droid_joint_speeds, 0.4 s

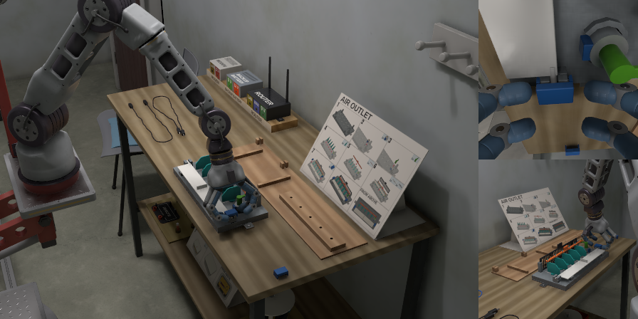R joints 43 32 111 -34 25 -12, 694 -444 42, 3 -35 -94, 100 -2 4, 42, tips 18 -29 131, 18 29 130, -18 28 130, -18 -29 131. Torso joints 323. Base. Camera 175 -1574 980, 37 77 -52, 90 -44 -1

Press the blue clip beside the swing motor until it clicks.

[0.00, -0.09, -0.02, 0.12, 0.10, -0.14, 0.67, 0.000, 0.000, 0.000, 0.000, 0.000, 0.000, 0.000, 0.000, 0.000, 0.000, 0.000, 0.000, 0.000, 0.000, 0.000, 0.000]
